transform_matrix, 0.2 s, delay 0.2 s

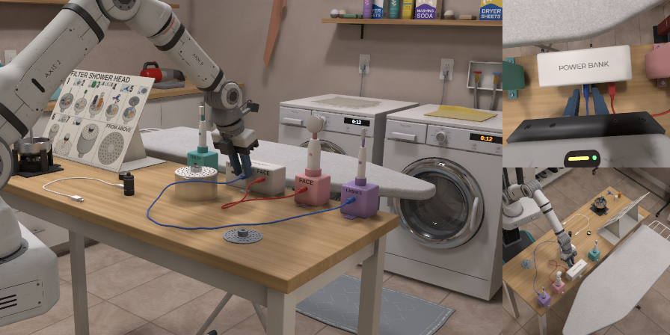R 730 115 58, 36 9 -93, 23 -97 0, 24. Base. Camera -149 -1018 434, 61 76 -25, 78 -62 2
matrix: 0.903 0.229 0.364 0.730 0.212 -0.973 0.087 0.115 0.374 -0.002 -0.927 0.058; gripper: 0.024
base: 0.000 0.000 0.000

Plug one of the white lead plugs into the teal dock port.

matrix: 0.903 0.225 0.366 0.678 0.208 -0.974 0.086 0.109 0.376 -0.002 -0.927 0.099
